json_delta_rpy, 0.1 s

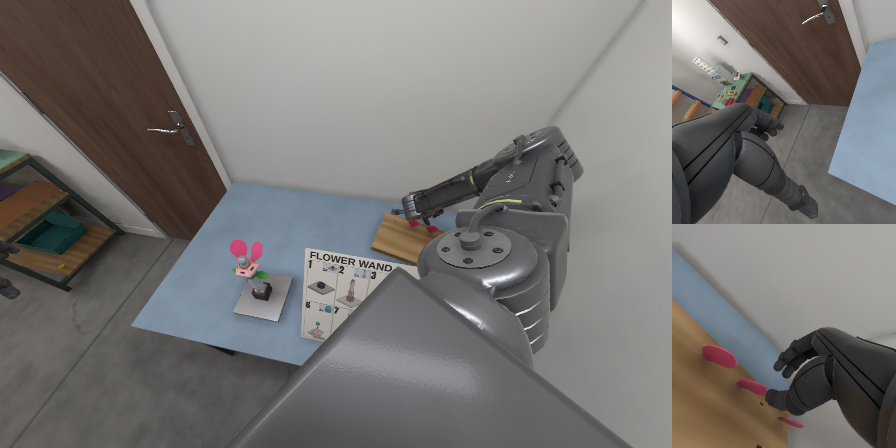R 239 -661 117, -34 -25 -91, 25 -95 17, 22, tips 13 22 104, 20 56 105, 5 57 105, -8 34 55, -18 33 50. L 575 196 425, 0 0 -100, -100 0 0, 81, tips 13 10 103, 18 -89 104, 3 -90 105, -11 -90 102, -24 -88 86. Base. Head -44 51. Camera 107 -54 741, 44 -44 -78, -70 -72 0

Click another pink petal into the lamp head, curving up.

{"right": {"position": {"x": -1.3, "y": -1.9, "z": -7.0}, "rotation": {"roll": -0.8, "pitch": 0.4, "yaw": 0.5}}}
